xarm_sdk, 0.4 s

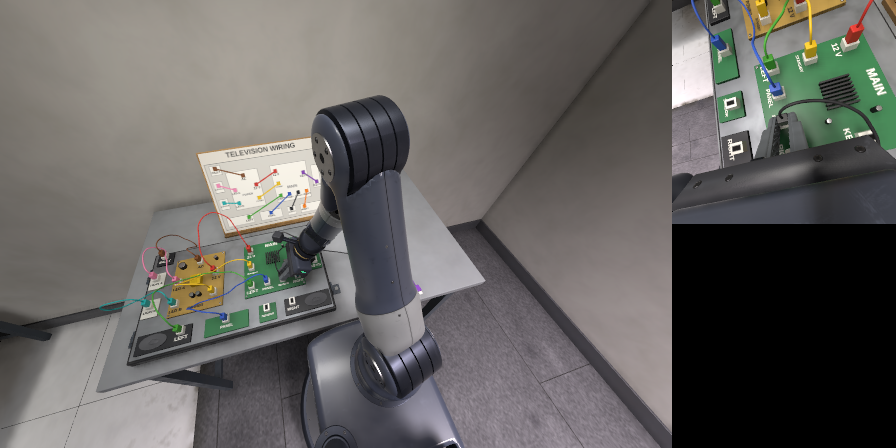R 367 210 81, 0 60 -80, 100 0 0, 15. Base. Head -15 51. Camera 14 134 722, 61 -16 -78, -26 -97 0
arm.set_servo_cartesian([366.7, 209.8, 80.7, -179.7, -36.8, 89.8])
arm.set_gripper_position(114)
base.move(0.0, 0.0, 0.0)
head.move(-15.0, 50.9)

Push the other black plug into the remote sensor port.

arm.set_servo_cartesian([366.6, 206.4, 85.8, -179.5, -36.3, 89.5])
arm.set_gripper_position(206)
base.move(0.0, -0.1, 0.0)
head.move(-14.9, 50.9)
